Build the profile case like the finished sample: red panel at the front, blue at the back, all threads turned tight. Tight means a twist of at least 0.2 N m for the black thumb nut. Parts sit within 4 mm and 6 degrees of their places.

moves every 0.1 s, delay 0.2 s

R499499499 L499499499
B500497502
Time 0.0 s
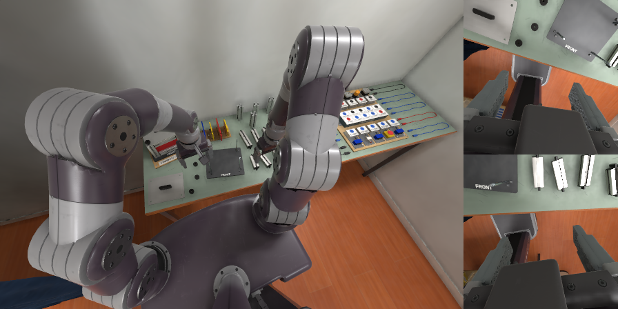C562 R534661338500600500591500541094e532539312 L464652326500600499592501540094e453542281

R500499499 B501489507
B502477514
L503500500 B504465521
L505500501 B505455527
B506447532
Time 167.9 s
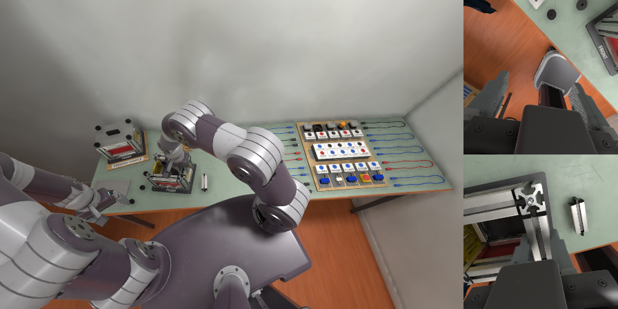C562 R440690334500600501600500494029e476578311 L389669282500600500579500561094e408546266

R501499500
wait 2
R501501500
R501502499
R501502499
R502501499
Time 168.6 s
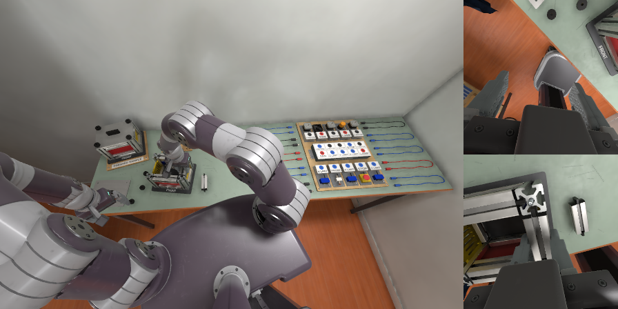C562 R439691335500600501600500494029e476579312 L389669282500600500579500561094e408546266

hold
hold
R501500500
hold
hold
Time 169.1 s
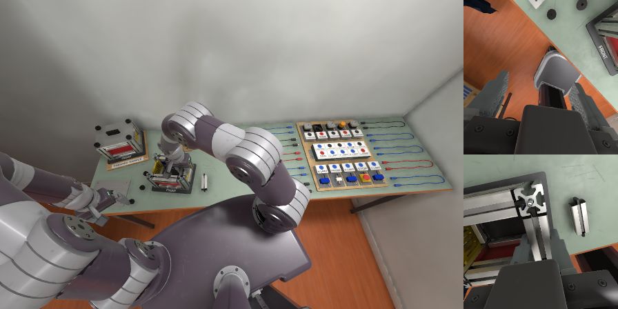C562 R439691334500600501600500494029e476579312 L389669282500600500579500561094e408546266

R501500499500500500515
hold
hold
hold
hold
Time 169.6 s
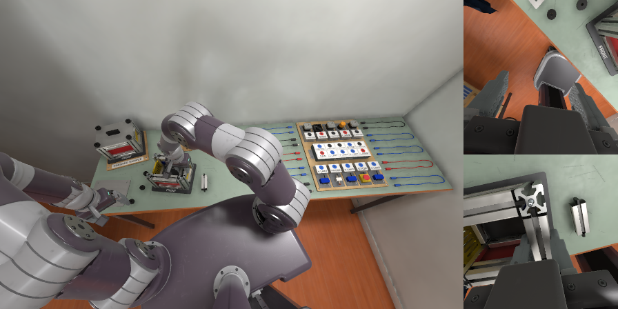C562 R439691335500600501600500494029e475579312 L389669282500600500579500561094e408546267

hold
R502493500
R502482500
R505475500 L507498502
R513474501 L517497509500502500500
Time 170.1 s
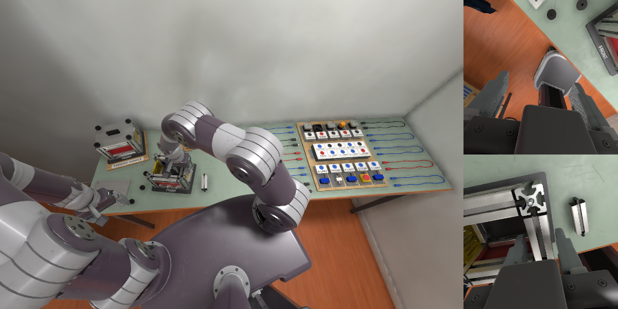C562 R440689334500600501600500494044e476577311 L389669282500600500579500561094e408546266

R526478502500499500500 L529496516500504500460
R541482504500497500500 L539496522500507500460
R551485505500495500500 L545496526500509500460
R555486506499495500500 L548498527501509500500
R555488506499496499500 L548500527501509499467
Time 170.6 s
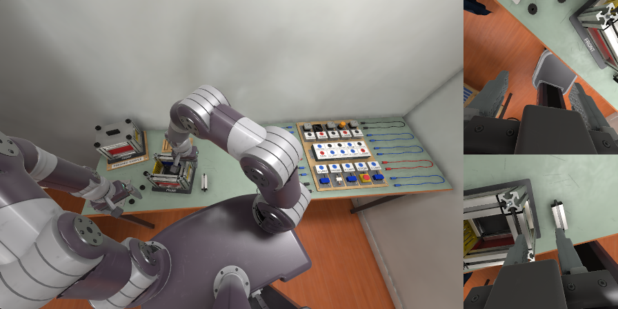C562 R455678336500600501600501498044e488564311 L403668291499600499584501554079e418544272

R555490505500496499500 L547501526501510499500
R555491505500495499500 L546503526501510499500
R556491505500495499500 L546505526500509498500
R556492505500495499500 L547507526500509498500
R556493505500495499500 L547509526501509499500
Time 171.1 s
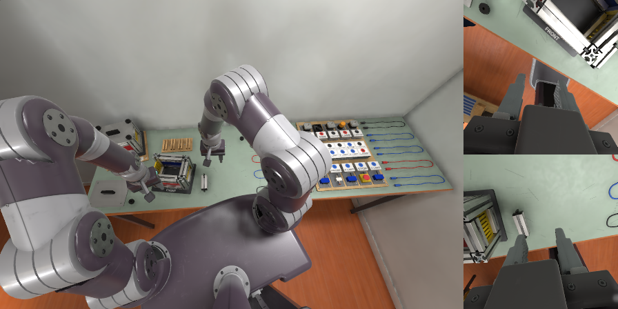C562 R483672340499600500600501506044e504555312 L426669305499600499592501539046e433546282

R555494506500495499500 L545511525501510499500
R555494506500496499500 L544515525501510499500
R550496505500496499500 L542520524500509499500
R541500504 L540525523500509499500
R527502502 L534531520501510499500
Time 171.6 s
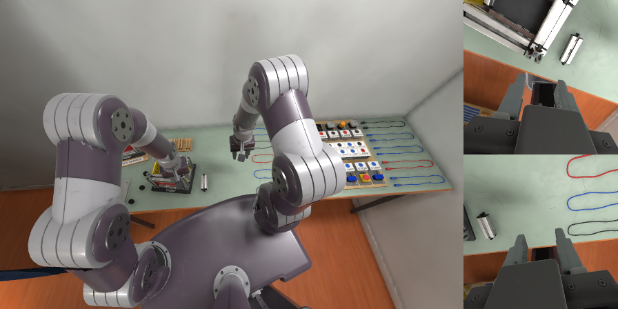C562 R511670344499600500599501514044e520551313 L449677319499600499597501523046e447554293

R513501500500499499500 L527539515501510499500
L519545510501508499500
L510547505501505499500
L503542501
L500532499
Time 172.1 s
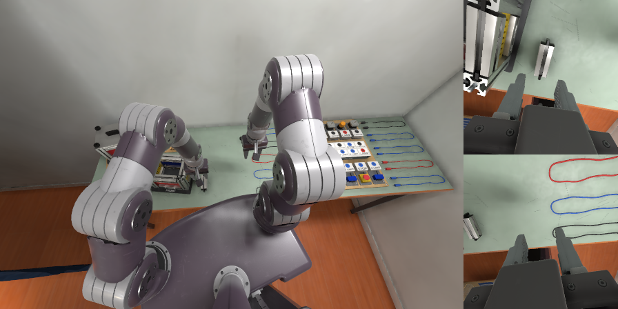C562 R518670345499600500599501516044e524551313 L461697326499600499600501509046e457573304

L500520499
hold
hold
hold
L499500499
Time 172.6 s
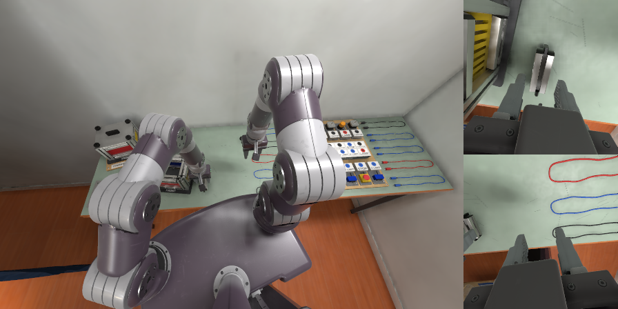C562 R519670345500600500599500516044e524551313 L461707326500600500600500508046e458582307

hold
R499499499
R498499499
hold
hold
L499500499
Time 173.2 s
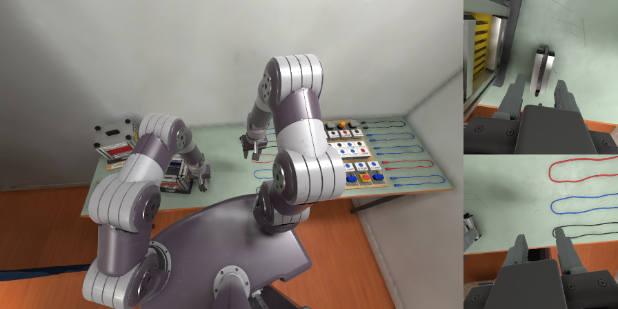C562 R518670345500600500599500516044e524551313 L461707326500600500600500508046e457582307

hold
L499500499
L500508498
L500519497500501500500
L500524498
